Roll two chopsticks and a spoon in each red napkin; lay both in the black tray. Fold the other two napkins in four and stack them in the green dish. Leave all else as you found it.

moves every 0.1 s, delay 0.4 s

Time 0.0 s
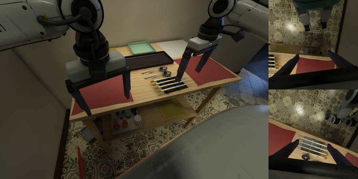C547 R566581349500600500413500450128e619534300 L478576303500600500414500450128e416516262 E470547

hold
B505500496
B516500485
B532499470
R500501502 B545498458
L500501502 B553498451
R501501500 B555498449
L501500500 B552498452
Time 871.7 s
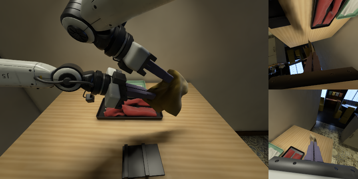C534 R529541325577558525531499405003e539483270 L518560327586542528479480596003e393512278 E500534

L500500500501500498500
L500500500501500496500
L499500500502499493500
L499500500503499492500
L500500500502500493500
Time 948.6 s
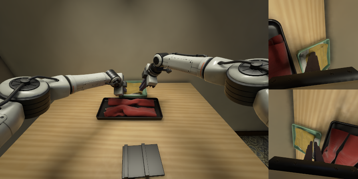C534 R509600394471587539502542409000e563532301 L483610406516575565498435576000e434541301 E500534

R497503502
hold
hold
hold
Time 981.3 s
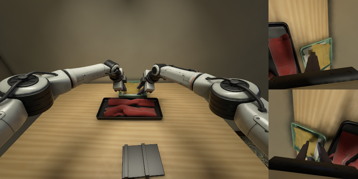C534 R507608401464581546502550413038e561542302 L483606401516584552499447585000e436540301 E500534

hold
L500502501
L500503501
L500504501
L500504501
L500505500
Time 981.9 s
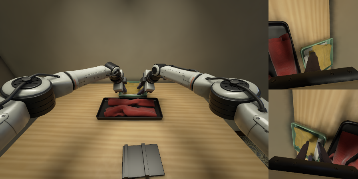C534 R507608401464581546502550413038e561542302 L484607401516584553498447585000e437541301 E500534

L500505500
L500504501
L500504501
L500505501
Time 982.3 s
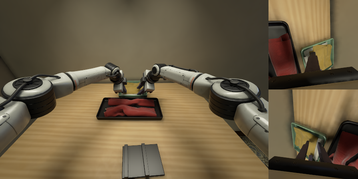C534 R507608401464581546502550413038e561542302 L483608401516584552498447585000e437541301 E500534

L500505501
L500505500
L500507500
L500501501
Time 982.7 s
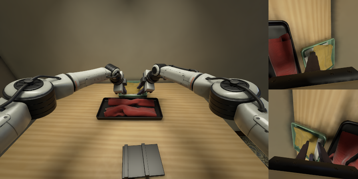C534 R507608401464581546502550413038e561542302 L484610401516584553498447585000e437542301 E500534

hold
hold
hold
hold
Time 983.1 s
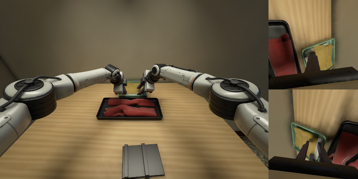C534 R507608401464581546502550414038e561543302 L483610402516583553498447585000e437542301 E500534

hold
hold
L500503500
hold
L500504500
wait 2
L499504501
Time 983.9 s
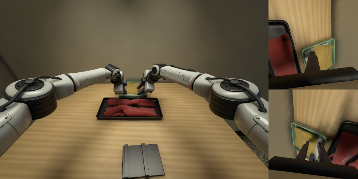C534 R507608401464581546502550414038e561542302 L483610401516584553498447585000e437542301 E500534

hold
L498504501
L497504502
L496504502
L496504502
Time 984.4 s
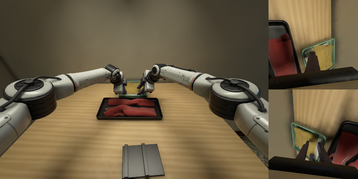C534 R507608401464581546502550414038e561543302 L483610402516583553498447585000e437542301 E500534

L495505503
L495505503
L496504502
L496505502
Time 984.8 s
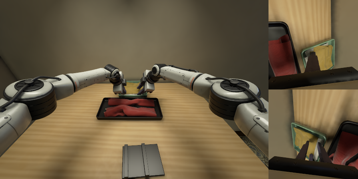C534 R507608401464581546502550414038e561542302 L482610402516583553498447585000e437543301 E500534

L496504502
hold
L497504502
hold
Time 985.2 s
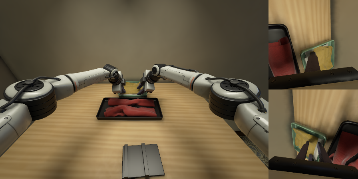C534 R507608401464581546502550414038e561543302 L481610403516583553498447585000e437543301 E500534

L498504501
hold
hold
hold
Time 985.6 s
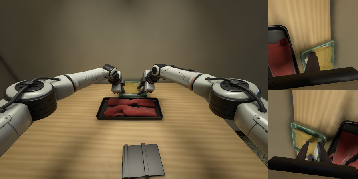C534 R507608401464581546502550414038e561543302 L481610403516583553498447585000e437543301 E500534

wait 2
R502508500 L498503501
R503508500
R504508500
R505508500
R506508500
R507508500
R507508500
R507508500
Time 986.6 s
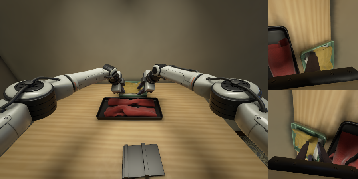C534 R508608401464581546502550414038e562543302 L480610403516583553498447585000e437543301 E500534

R506509500
R505509500
R505509500
hold
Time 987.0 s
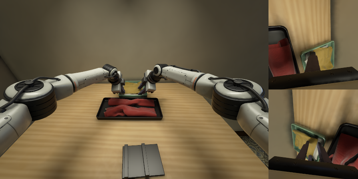C534 R509608401464581546502550414038e564542302 L480610403516583553498447585000e437543301 E500534

hold
R504509500 L499503501
hold
hold
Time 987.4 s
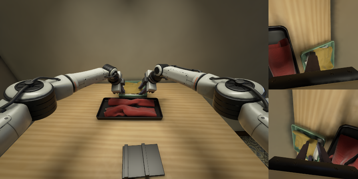C534 R510608401464581546502550414038e564542302 L480610403516583553498447585000e437543301 E500534

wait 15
L500503501
L501504501
L502504501
L503503500
L504503500
L505504500
L505504500
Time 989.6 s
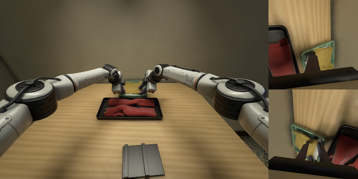C534 R510608401464581546502550414038e564542302 L481610403516583553498447585000e437543301 E500534

L505504500
L504504500
L504504500
L503504500
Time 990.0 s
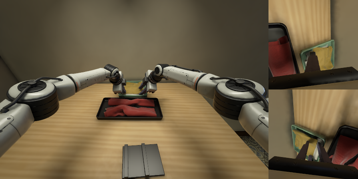C534 R510608401464581546502550414038e564542302 L482610403516583553498447585000e439543301 E500534

L503504500
hold
hold
R502507499 L501502500
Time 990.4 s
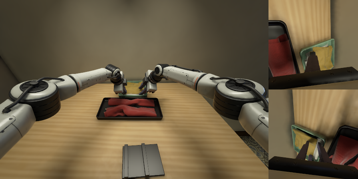C534 R510608401464581546502550414038e564542302 L484610403515583553498447585000e440543301 E500534

R502504498 L501499500
R502499497499501499500 L501495499
R501493497499501499503 L501490499500501499510
R502488497 L498487498500501499507
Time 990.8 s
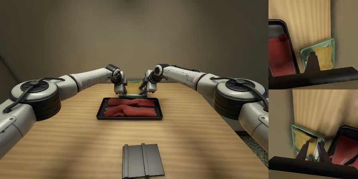C534 R510608401464581546502550414038e564542302 L484610403515583553498447585000e440543301 E500534

R505486498500500500506 L496487496500500499509
R508487498 L496487495
R509487498501500500504 L494488495499500500504
R509488499 L494489495499501500500
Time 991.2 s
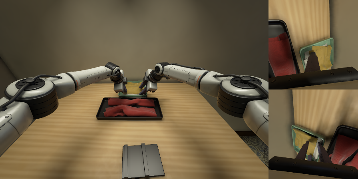C534 R511605399465582546502549413040e567539301 L484607402516584552498447585000e437541301 E500534

R509488500500500500503 L495489495500501499505
R510488499500500500500 L495489495
R510488499501500500503 L494488495500500499505
R510488499 L494488495
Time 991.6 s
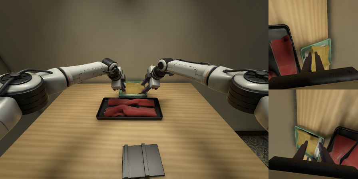C534 R515599398466582547502550414049e572535300 L481601400517584552498448585014e432537300 E500534

R509488499501500501504 L494489495499500500504
R509489499e509491497 L494489495
R509489499 L495490495499501499500
R506492499 L496493497
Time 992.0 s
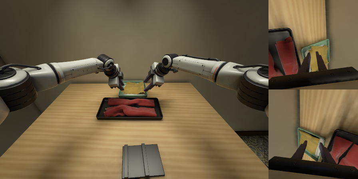C534 R519594398466581547502551414055e576533299 L479596397518583552498447585024e426533299 E500534

R504495500 L497496498
R502498500 L500498499
L500499500500500500503
hold
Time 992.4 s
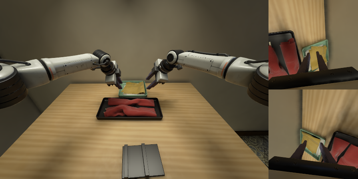C534 R522590397465581548501552414059e579530298 L477592396519584551498448586028e424531298 E500534

hold
hold
hold
hold
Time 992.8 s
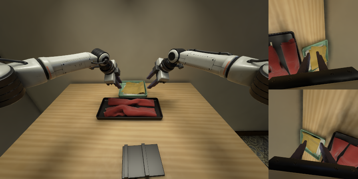C534 R523589397465581548501551414059e580529298 L477591395519584551498448586028e423531298 E500534

hold
hold
R499500500 L500500499
hold
L500499500
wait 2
R502498498500500499504 L498498498500500500505
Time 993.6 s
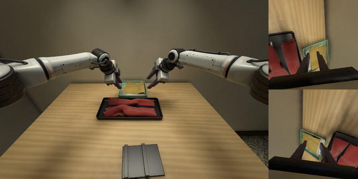C534 R523589397465581548501551414059e580529298 L477591395519584551498448586031e422531298 E500534

R505496495499500499514 L495495495499500500520
R509492491498500500500 L490491491498500500500
R511489488497500500525 L487487488497500500536
R513486486497500499500 L485485486496500500500
R513486485497500499514 L484485485496500499535
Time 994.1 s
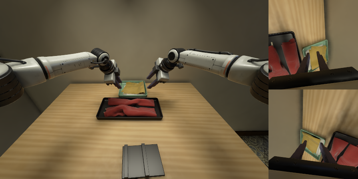C534 R524588396466581547502551414059e581528297 L476590394519584550498449586031e421530298 E500534

R514487485496500499500 L484485486496500499500
R514487485496500499511 L484486486496501500516
R514486485496500499500 L484486485496501500500
R514487485496500499505 L484486484496500499506
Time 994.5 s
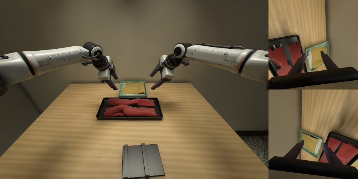C534 R529583391466583544502548412096e587524295 L470584388520586546498453588082e414526295 E500534

R514488484496501499500e511489491 L484488484496500499500
R513491483496500499503e511489491 L484490483496500500504
R514492482495500499500 L484492481495500500500
R514493481495500499503 L484492481495500499505
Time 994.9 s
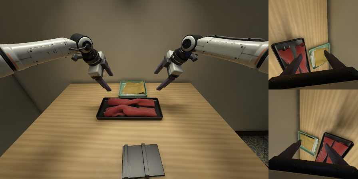C534 R535577384468586540502542410112e592520291 L463578382521589541498458591104e407523291 E500534

R513494481495500499500 L484493482495501499500
R514493481495500499503 L483493482495501500504
R514493481495500500500 L483493481495500500500
R514494481496500499503 L484492481496500499505
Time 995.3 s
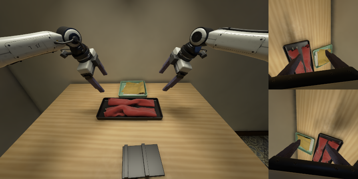C534 R541573376469589534503536407118e598517287 L456574374522591536498464593113e401521287 E500534

R513493481496501499500 L484493481496500499500
R513493481495501499503e508493490 L483493481495500499504
R513494482495500499500e507493491 L484493482495500500500
R512494484496500499500 L486493483496500500500
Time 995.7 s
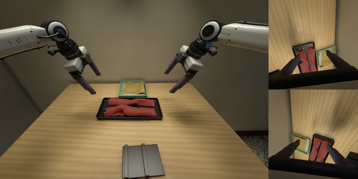C534 R548570368470591528503530405124e603515283 L448571366523593530498470595122e394520282 E500534

R510496487497500499500 L489495487497500500500
R506498492497500500500 L493497492
R502499497 L497499497499501500500
hold
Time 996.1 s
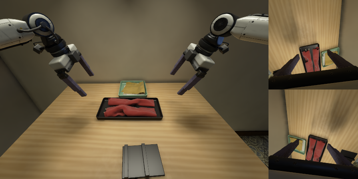C534 R553567360472593523502524403127e607513279 L442568358523594524498476597126e389519278 E500534

hold
hold
hold
hold
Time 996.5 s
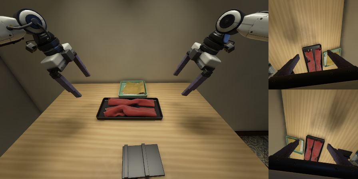C534 R555567358472594520502522402127e608513278 L440567356524595522499478597126e388519276 E500534

hold
hold
hold
hold
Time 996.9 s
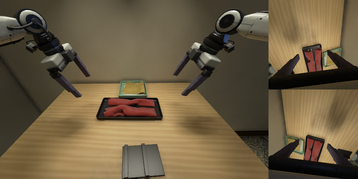C534 R555567358472594520502522402127e608513278 L440567356524595522499478597126e388519277 E500534

hold
hold
hold
hold
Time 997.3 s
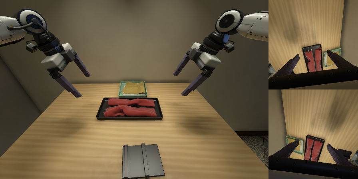C534 R555567358472594520502522402127e608513278 L440567356524595522499478597126e388519277 E500534

done
